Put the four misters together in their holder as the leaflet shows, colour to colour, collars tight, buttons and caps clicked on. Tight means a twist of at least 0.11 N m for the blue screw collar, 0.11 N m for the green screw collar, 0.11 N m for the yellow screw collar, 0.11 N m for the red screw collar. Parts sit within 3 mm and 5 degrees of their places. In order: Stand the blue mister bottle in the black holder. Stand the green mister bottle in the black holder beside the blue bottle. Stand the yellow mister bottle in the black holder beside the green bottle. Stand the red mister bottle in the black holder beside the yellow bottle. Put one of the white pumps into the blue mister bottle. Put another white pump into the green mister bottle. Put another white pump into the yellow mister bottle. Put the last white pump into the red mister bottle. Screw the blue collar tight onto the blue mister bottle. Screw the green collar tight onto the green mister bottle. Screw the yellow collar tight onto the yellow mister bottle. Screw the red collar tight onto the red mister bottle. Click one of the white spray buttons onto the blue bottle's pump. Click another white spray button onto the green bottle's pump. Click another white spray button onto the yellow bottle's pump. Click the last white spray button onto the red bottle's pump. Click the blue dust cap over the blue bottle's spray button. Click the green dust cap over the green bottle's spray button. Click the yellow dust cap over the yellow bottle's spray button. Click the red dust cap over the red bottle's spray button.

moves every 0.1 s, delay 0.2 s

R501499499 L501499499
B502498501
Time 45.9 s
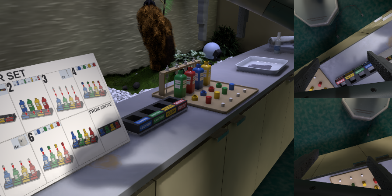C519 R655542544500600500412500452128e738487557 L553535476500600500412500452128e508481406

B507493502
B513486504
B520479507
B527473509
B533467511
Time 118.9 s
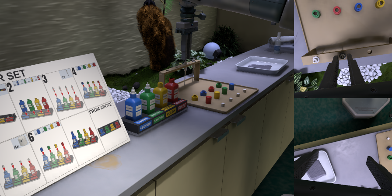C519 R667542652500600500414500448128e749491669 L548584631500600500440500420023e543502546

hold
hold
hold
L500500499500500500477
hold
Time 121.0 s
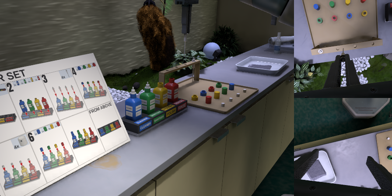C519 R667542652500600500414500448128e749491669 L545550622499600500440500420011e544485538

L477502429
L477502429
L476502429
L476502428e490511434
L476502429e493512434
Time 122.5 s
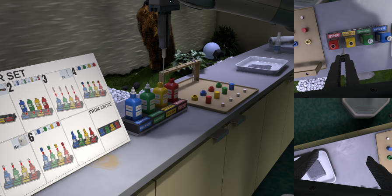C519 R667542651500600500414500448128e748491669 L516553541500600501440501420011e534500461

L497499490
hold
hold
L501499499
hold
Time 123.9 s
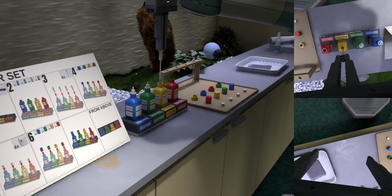C519 R667542651500600500414500448128e748491669 L513553534500600500440500420011e536503454

L501518501
L502532501
L502542500
L502548500e500512495
L501548499e500511496
L501541499
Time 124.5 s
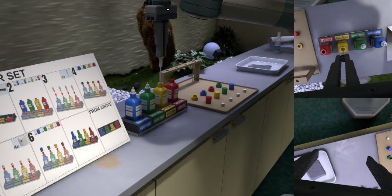C519 R667542652500600500414500448128e748491669 L514561535500600499440500420011e535506453

L501532499
L501524500
L501520500
L501518500
L502516500
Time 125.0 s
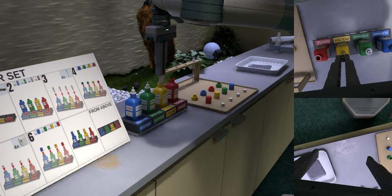C519 R667542651500600500414500448128e748491669 L513577535500600500440500420011e535510452

L502511499
hold
hold
hold
L501500500500500500514
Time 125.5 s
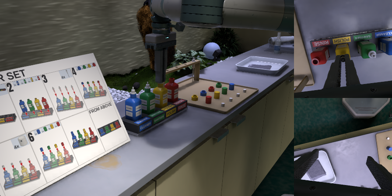C519 R667542651500600500414500448128e748491669 L514583535500600500440500420011e535511452

hold
hold
hold
L501492500
L501481500
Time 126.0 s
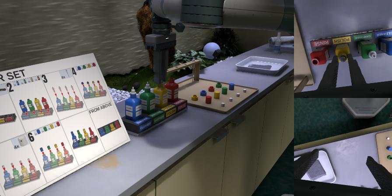C519 R667542651500600500414500448128e748491669 L514583535500600500440500420025e535512452

L503472506
L508468516
L515473532e491481530
L521484549e488476543
L526494562
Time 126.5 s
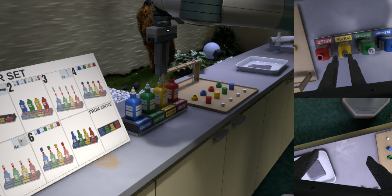C519 R667542651500600500414500448128e748491669 L515575539500600500440500420025e534508455

L529500568
L531502571
L532503571
L531503571e495488572
L531503571e499488573
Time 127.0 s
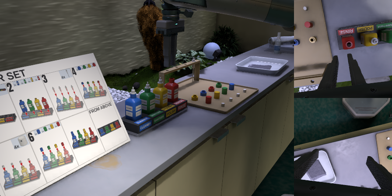C519 R667542652500600500414500448128e748491669 L524574562500600499440499420025e530501474

L531503571501500500503e503490574
L531503572e506494574
L530503572e510496575
L531503572e514498575
L531504571e518499574
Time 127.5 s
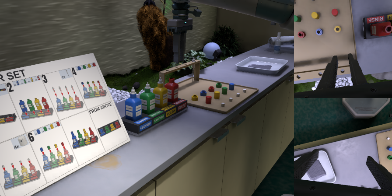C519 R667542652500600500414500448128e748491669 L536575590500600499440499420028e530497503

L531503571
L530503571
L530503571
L530503571
L530503570
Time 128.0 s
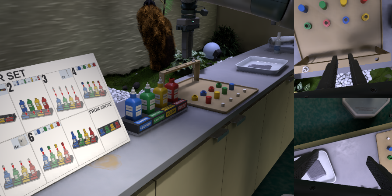C519 R667542652500600500414500448128e748491669 L548577618500600499440499420028e537496532

L527503564
L522503552
L516501536
L509500519
hold
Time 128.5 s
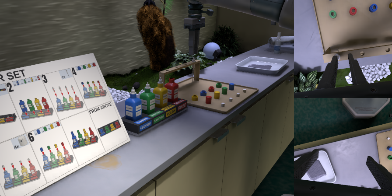C519 R667542652500600500414500448128e748491669 L559579644500600499440499420028e551500558

hold
hold
hold
hold
hold
L499499498
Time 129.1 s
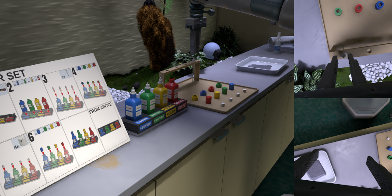C519 R667542652500600500414500448128e749491669 L561579647500600500440500420028e554502562

L498499497
hold
hold
hold
hold
L499506499
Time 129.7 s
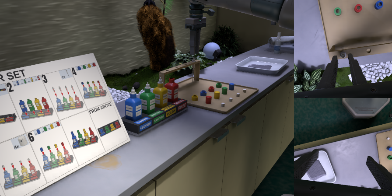C519 R667542652500600500414500448128e749491669 L560579647500600500440500420028e554502562

L499514499500500500495
L499520499
L500520499e502509504
L500516499e502508504
L500511498
hold
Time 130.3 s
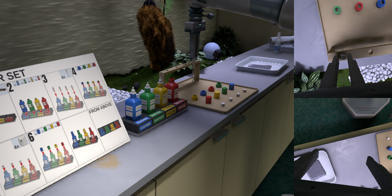C519 R667542652500600500414500448128e749491669 L560584647500600500440500420023e554504562

hold
hold
L500499499500500500477
hold
hold
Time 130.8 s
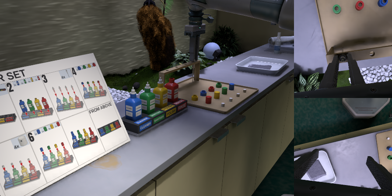C519 R667542652500600500414500448128e749491669 L560587647500600500440500420022e554505562

hold
L500497498
L500489498
L500476498
L500458499
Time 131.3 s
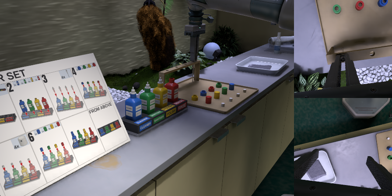C519 R667542652500600500414500448128e749491669 L560587647500600500440500420011e554505563

L500442499
L501432498
L501428498
L499432494
L496441487
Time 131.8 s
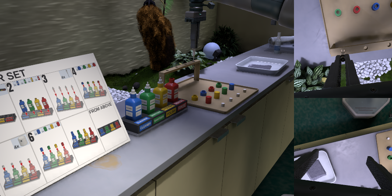C519 R667542652500600500414500448128e749491669 L560568647500600500440500420011e555497561

L490459471e490477475
L484476454e477482459
L480490440e468487446
L477497432
L476500429
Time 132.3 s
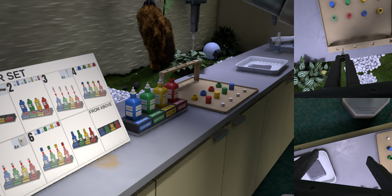C519 R667542652500600500414500448128e749491669 L557550638499600500440500420011e553486554

L476502429
L476502429
L476503428
L476503428e480505433
L476502428
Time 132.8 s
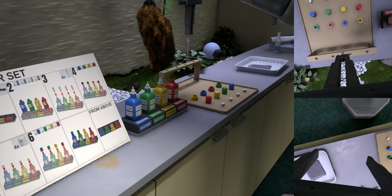C519 R667542652500600500414500448128e749491669 L547550611500600500440500420011e539484528

L476502428
L476503428
L476502429
L476502429
L476502429e500516433
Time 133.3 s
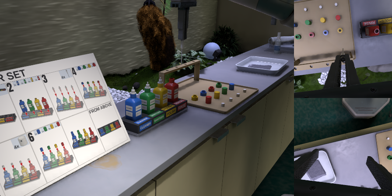C519 R667542652500600500414500448128e749491669 L536552581500600500440500420011e532489495

L477502430
L480502438
L484502448
L489501465
L494500478
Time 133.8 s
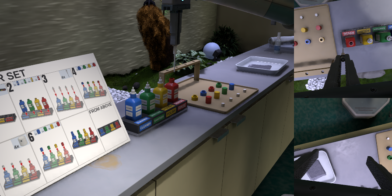C519 R667542651500600500414500448128e749491669 L527553555500600501440501420011e532496470

L497499490
hold
hold
L501499499
hold
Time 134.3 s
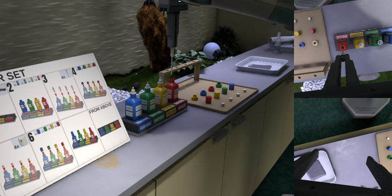C519 R667542652500600500414500448128e748491669 L525553550500600500440500420011e533498466

hold
hold
hold
L503499500
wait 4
L501507500
L501517501
L500532500
